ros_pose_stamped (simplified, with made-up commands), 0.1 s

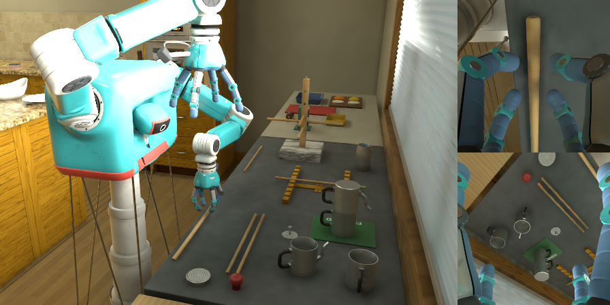R 409 -348 463, 0 0 -100, 0 100 0, 126, tips 0 -73 123, 72 0 123, 0 72 123, -72 0 123. L 282 30 31, 0 0 -100, 72 70 0, 39, tips 0 26 123, 26 0 123, 0 -26 123, -27 0 123. Base. Camera 691 -1182 664, -25 91 -33, 96 27 0
right_pose: {position: {x: 0.4090, y: -0.3479, z: 0.4632}, orientation: {x: 0.000, y: -1.000, z: 0.000, w: 0.000}}
right_gripper: {position: 0.1261}
right_thumb: {thumb_x: 0.0000, thumb_y: -0.0726, thumb_z: 0.1232}
right_index: {index_x: 0.0724, index_y: 0.0000, index_z: 0.1233}
right_middle: {middle_x: 0.0000, middle_y: 0.0724, middle_z: 0.1233}
right_ring: {ring_x: -0.0724, ring_y: 0.0000, ring_z: 0.1233}
left_pose: {position: {x: 0.2819, y: 0.0297, z: 0.0306}, orientation: {x: 0.390, y: 0.921, z: -0.001, w: 0.000}}
left_gripper: {position: 0.0394}
left_thumb: {thumb_x: 0.0000, thumb_y: 0.0265, thumb_z: 0.1231}
left_index: {index_x: 0.0264, index_y: 0.0000, index_z: 0.1233}
left_middle: {middle_x: 0.0000, middle_y: -0.0263, middle_z: 0.1234}
left_ring: {ring_x: -0.0267, ring_y: 0.0000, ring_z: 0.1234}
base: {forward: 0.0000, left: 0.0000, turn_left: 0.000}

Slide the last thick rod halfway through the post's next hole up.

right_pose: {position: {x: 0.4091, y: -0.3478, z: 0.4632}, orientation: {x: 0.000, y: -1.000, z: 0.000, w: 0.000}}
left_pose: {position: {x: 0.2820, y: 0.0298, z: 0.0167}, orientation: {x: 0.390, y: 0.921, z: -0.001, w: 0.001}}
left_gripper: {position: 0.0392}
left_thumb: {thumb_x: 0.0000, thumb_y: 0.0266, thumb_z: 0.1230}
left_index: {index_x: 0.0268, index_y: 0.0000, index_z: 0.1232}
left_middle: {middle_x: 0.0000, middle_y: -0.0255, middle_z: 0.1233}
left_ring: {ring_x: -0.0268, ring_y: 0.0000, ring_z: 0.1234}
